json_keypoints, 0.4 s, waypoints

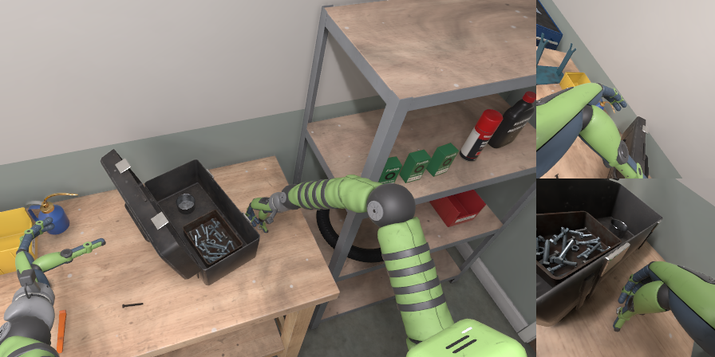R 739 -95 899, -6 0 -100, 88 47 -5, 28, tips 15 19 147, 23 63 144, 6 62 144. L 588 406 1336, 68 -68 -29, -68 -73 12, 118, tips 15 27 141, 23 -110 144, 6 -110 144. Camera 21 234 2094, 58 -28 -76, -36 -93 6
{"right": {"points": [746.4, -95.1, 1018.4, 718.0, -106.5, 899.9, 760.6, -83.6, 897.4], "thumb": [14.6, 19.2, 146.6], "index": [23.4, 62.8, 143.9], "middle": [6.0, 62.5, 143.7]}, "left": {"points": [506.3, 487.0, 1370.1, 540.8, 355.6, 1343.8, 634.3, 455.9, 1327.6], "thumb": [15.1, 27.5, 140.9], "index": [23.2, -110.2, 143.8], "middle": [6.1, -110.3, 143.7]}}

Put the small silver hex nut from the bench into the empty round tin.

{"right": {"points": [745.9, -95.3, 1012.9, 719.0, -105.8, 894.2, 759.0, -84.3, 891.9], "thumb": [14.6, 21.9, 146.5], "index": [23.3, 60.3, 143.6], "middle": [6.0, 60.3, 143.5]}, "left": {"points": [506.3, 486.8, 1370.1, 540.9, 355.4, 1343.7, 634.4, 455.8, 1327.8]}}
